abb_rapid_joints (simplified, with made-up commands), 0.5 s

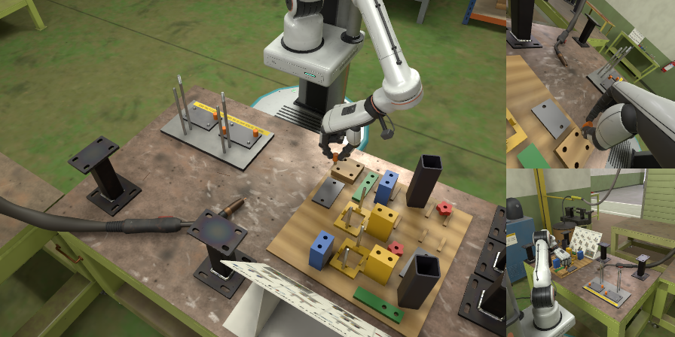R joints -51 43 75 -62 103 101, 528 384 91, -1 0 -100, 28 -96 0, 1, tips 21 51 175, 23 82 177, 10 64 89, -15 60 80, -31 59 72. Torso joints 341. Base. Camera 1315 675 981, -52 -40 -76, -56 82 -5
MoveAbsJ [-50.8,43.5,75.2,-61.9,103.1,101.2], v10, fine, tool0;
g_MoveTo 0.8;
Set_thumb [21.3,51.1,175.4];
Set_index [22.6,82.4,177.0];
Set_middle [9.6,64.1,88.9];
Set_ring [-14.5,60.1,80.0];
Set_little [-31.0,59.1,72.3];
Set_torso [341.4];
Set_base [0.0,0.0,0.0];

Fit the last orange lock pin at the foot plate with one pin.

MoveAbsJ [-44.6,30.5,95.0,-60.2,91.7,105.4], v300, fine, tool0;
g_MoveTo 0.0;
Set_thumb [25.7,87.8,159.4];
Set_index [29.7,46.4,160.0];
Set_middle [9.5,64.1,88.7];
Set_little [-30.1,58.7,72.6];
